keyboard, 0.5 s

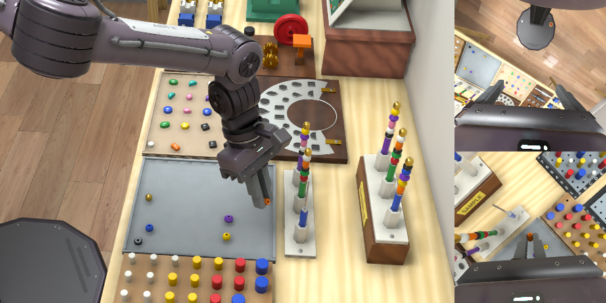R 78 813 734, 26 94 -23, -65 0 -76, 12. L -278 509 1105, 0 100 0, -42 0 91, 110. Base. Camera 922, 1 69 72, 100 -2 0

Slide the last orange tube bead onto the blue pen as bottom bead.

R> d12 r34 w1 k13 q1 l15 x3
